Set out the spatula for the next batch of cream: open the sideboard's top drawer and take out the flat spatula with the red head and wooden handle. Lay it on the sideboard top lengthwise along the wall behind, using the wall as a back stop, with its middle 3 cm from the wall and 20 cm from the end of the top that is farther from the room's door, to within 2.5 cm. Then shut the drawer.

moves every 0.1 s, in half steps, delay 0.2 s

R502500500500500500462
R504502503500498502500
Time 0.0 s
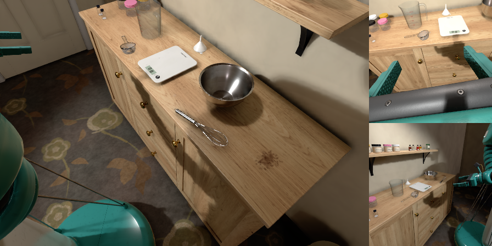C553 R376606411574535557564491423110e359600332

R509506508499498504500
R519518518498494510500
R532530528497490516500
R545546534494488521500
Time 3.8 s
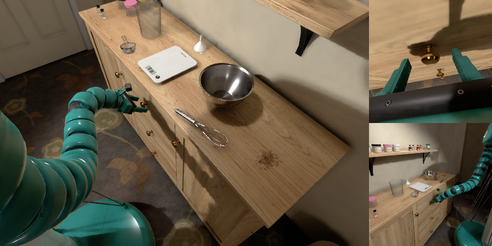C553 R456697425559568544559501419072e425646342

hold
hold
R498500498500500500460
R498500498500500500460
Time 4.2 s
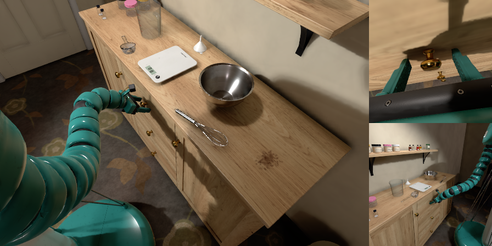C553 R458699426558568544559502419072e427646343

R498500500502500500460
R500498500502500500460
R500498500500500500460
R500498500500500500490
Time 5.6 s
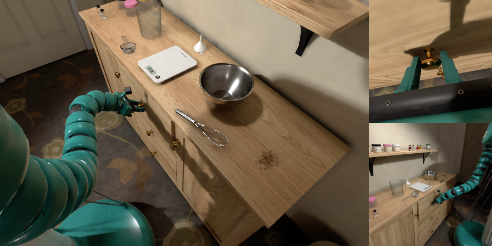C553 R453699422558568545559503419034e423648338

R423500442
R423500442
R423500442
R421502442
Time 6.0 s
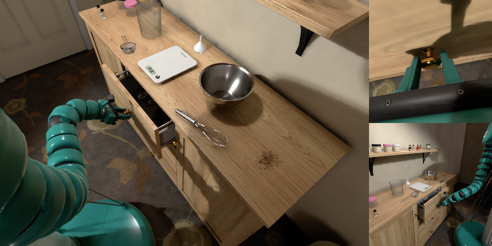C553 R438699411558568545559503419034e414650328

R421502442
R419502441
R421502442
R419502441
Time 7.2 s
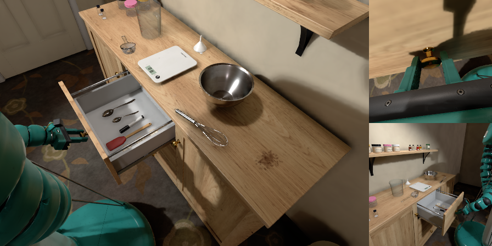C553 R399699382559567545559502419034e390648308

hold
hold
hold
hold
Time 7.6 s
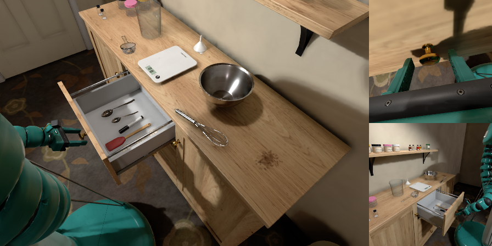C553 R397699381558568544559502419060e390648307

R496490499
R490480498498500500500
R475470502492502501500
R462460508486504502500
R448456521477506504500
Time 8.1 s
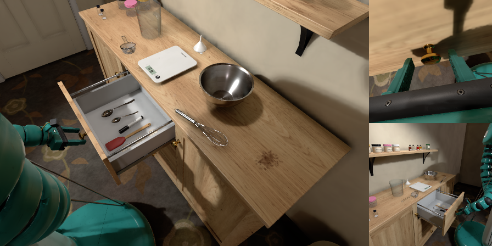C553 R397697381558568544559501419060e389647307

R439454536474504508500
R447436550480498513500
R461422552489492516500
R481414552499488520500
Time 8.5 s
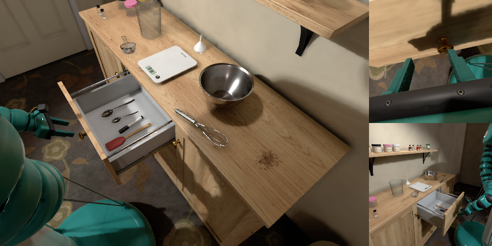C553 R386688386557576532557491418060e380634320

R500410549506486523467
R525418545508484524500
R545432542510484524500e532480491
R569460534508488522500e544494491
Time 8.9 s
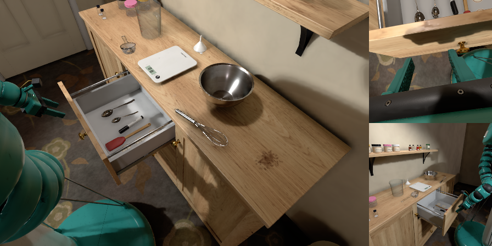C553 R381670397543584534564498423060e379623327

R589486525505492519500
R597508517501496516500
R598530507498498514500
R594544498494502511500
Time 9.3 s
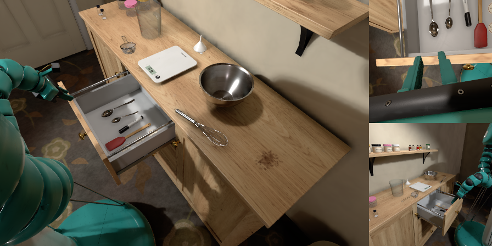C553 R394660404525587542570513430027e388622326

R590550493490504510500
R586558486486506508500
R582564482483508505500
R575570474481508505500
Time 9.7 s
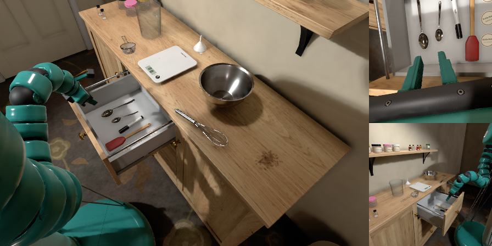C553 R415669404516591538569517429027e402628328

R570576471479510503500
R562580470480510501500
R553580473482510501500
R538572480486508502500
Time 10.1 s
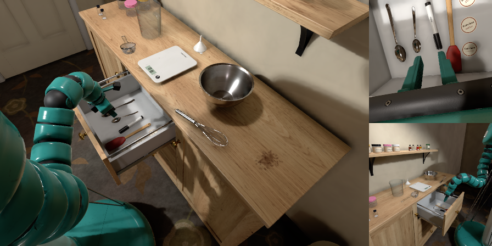C553 R431684400514596524563510423027e414634331

R523562486492504501500
R512542492496502499500
R503526494
R502510498
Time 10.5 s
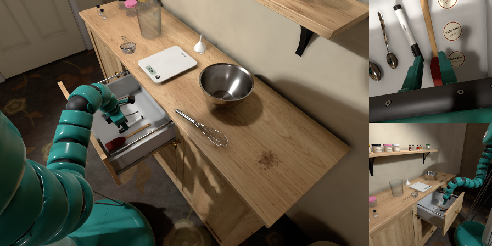C553 R440700395515598512559501419027e422640333

hold
hold
hold
hold
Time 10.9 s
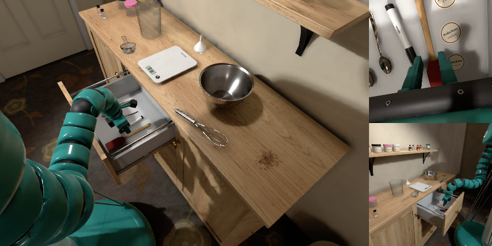C553 R441704394515598511559500419027e423641333

hold
R498498500
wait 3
R500508502
R500518502
R500528500
R500536500500498500500
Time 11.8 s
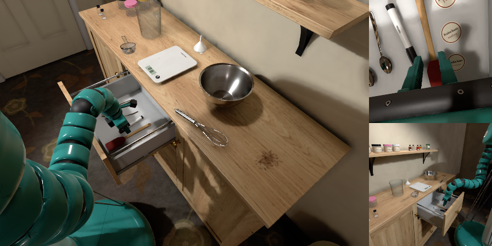C553 R441704395515598511559500419027e423641333

R502542500
R502542500
R502532502
R500522500
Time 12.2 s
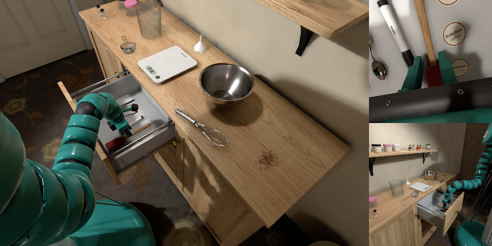C553 R441712395515598511559500419027e425644333

R500512498500498500500
hold
hold
R498498500500500500473
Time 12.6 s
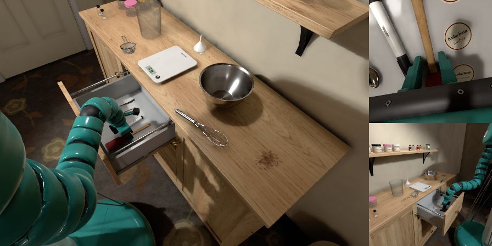C553 R441717395515598511560500420027e427646334

hold
hold
hold
hold
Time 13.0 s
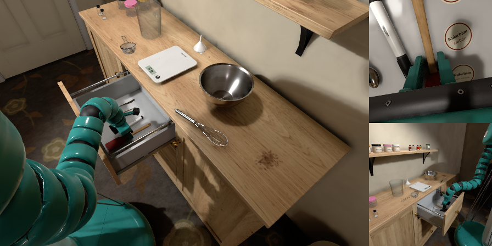C553 R441717395515598511560500420014e427646334

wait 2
R500490500502502500500
R502480502
R503462505504504501500e488482500
R505444509506508503500e486476500
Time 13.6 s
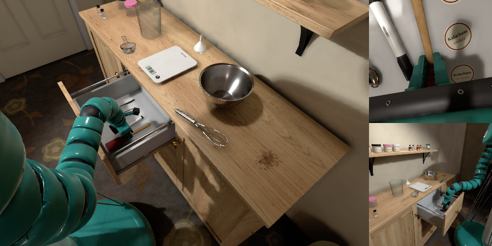C553 R441717395515598512560500420012e427646333

R507428515510516504500
R510420522515522505500
R505424519517526507500
R501430516519528509500
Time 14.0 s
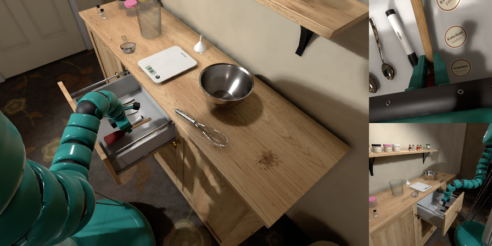C553 R443705397514598516554506416012e424641333

R494434511519528509500
R487436506519528509500
R481434503517528509500
R478432500516528511500
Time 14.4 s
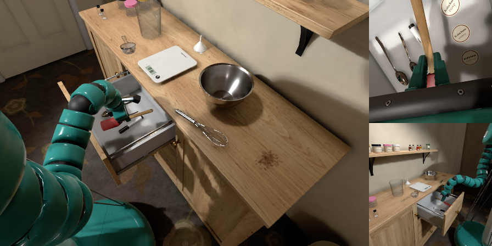C553 R443690401512596527536521409012e421636331

R478430498518528511500e463468481
R484428499518528511500e462464483
R491426503519526509500
R503424509517526509500
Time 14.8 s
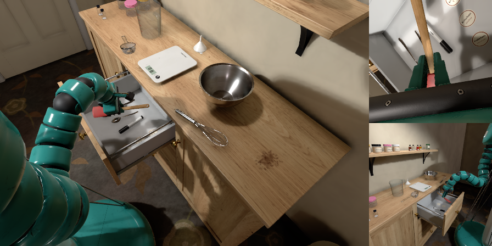C553 R439675401510592537514536408012e414630327

R512434512515522507500
R518444515513518506500e490468508
R516462513510514504500e488468508
R510476510506508501500e489474504
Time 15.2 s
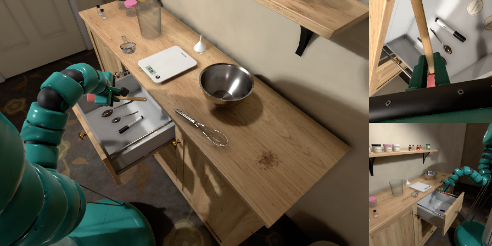C553 R440659402512588547495548412012e410624326

R505488505
hold
R498498500
hold
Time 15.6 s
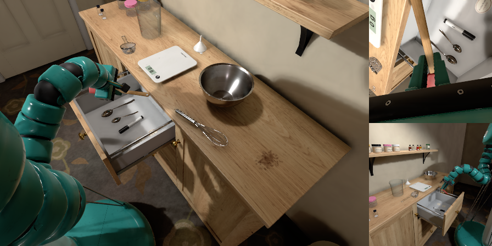C553 R442653404514586550488552415012e408618328

R500498500
R507494505502502500500
R517488509502504500500
R533476518502506500500
R550466527502506500500
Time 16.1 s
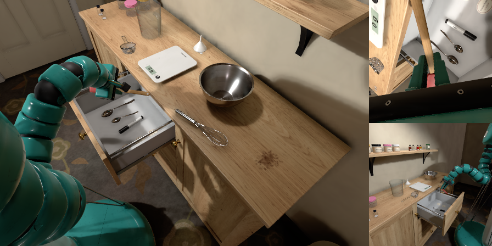C553 R443652405514585551487552416012e408618328

R567456534502508502500e542470552
R581450538504512503500e543454556
R588446542504514501500e551454557
R591448540504512501500e563466556
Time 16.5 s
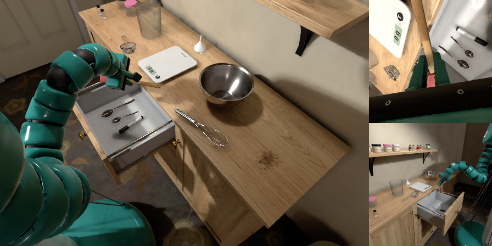C553 R455645411516585551482553417012e414615336

R591452536504512501500
R595454535506514501500
R600458531506514501500
R603462526504514503500
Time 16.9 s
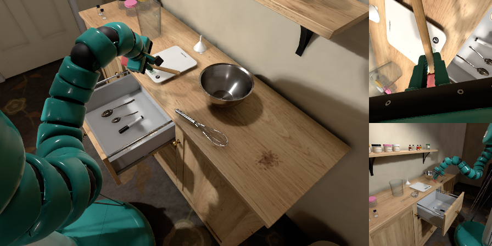C553 R475634420521583551474555421012e428606349

R604466518504516503500
R605474512504516503500
R607480502504518503500
R609486492505518505500
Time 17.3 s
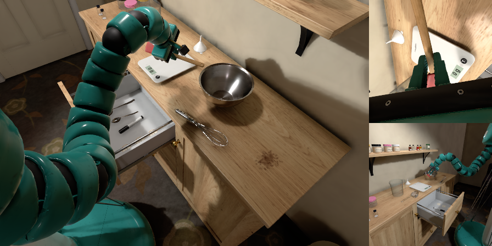C553 R498627425526583550464556425012e447602357

R607494480505518505500
R606496472505520505500
R604496463505520505500
R601496456505520505500
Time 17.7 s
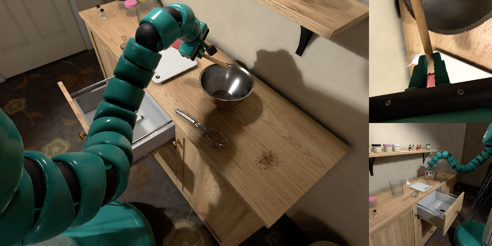C553 R522625423530583548453556432012e467600358

R600496452505522505500
R598498448505522505500
R597502444503520505500e568498469
R595506443504520503500
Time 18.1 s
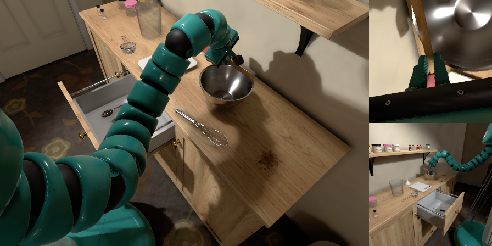C553 R544625413534582546440556443012e484600354

R593512443504518501500
R593516443502518498500
R593520445499516496500
R592526447497514493500
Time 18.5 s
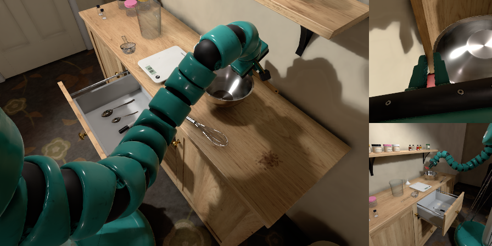C553 R565627401539582542432557453012e498601348

R592534451495512491500
R586540458494510489500
R579542465492508486500
R570542473493506485500
